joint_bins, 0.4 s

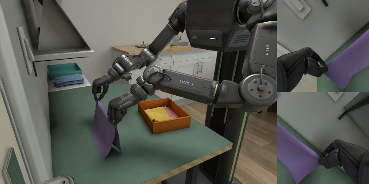R joints 31 26 -48 97 -1 -62 53, 594 -111 124, 29 0 -96, 96 2 29, 0, tips 12 34 104, 14 45 105, 6 38 53, -8 36 47, -18 35 43. L joints 31 27 -50 98 -3 -64 57, 587 115 125, 30 1 -95, -95 -2 -30, 0, tips 14 -34 103, 14 -45 104, 5 -37 52, -8 -36 47, -18 -35 42. Torso joints 798. Base. Camera 719 611 435, -38 -85 -37, -91 41 -1

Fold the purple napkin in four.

110 143 127 174 112 108 139 0 128 128 128 128 128 128 128 128 128 128 128 128 128 128 128 110 141 129 172 113 108 135 0 128 128 128 128 128 128 128 128 128 128 128 128 128 128 128 128 128 128 128
